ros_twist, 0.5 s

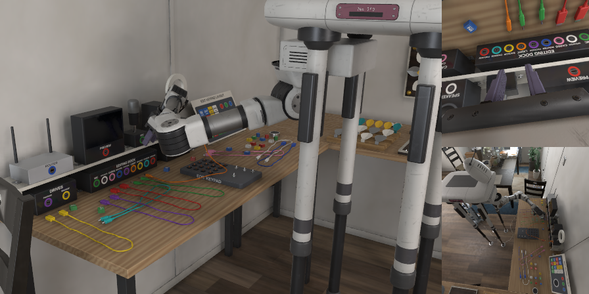R 828 -18 150, 57 5 -82, -10 99 -1, 36. Base. Camera -345 1243 665, 53 -79 -30, -83 -56 1

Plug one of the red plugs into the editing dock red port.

twist: {linear: {x: -0.004, y: 0.207, z: -0.122}, angular: {x: 0.01, y: 0.00, z: 0.06}}
gripper: {position: 0.036}
cmd_vel: {linear: {x: 0.000, y: 0.000}, angular: {z: 0.000}}
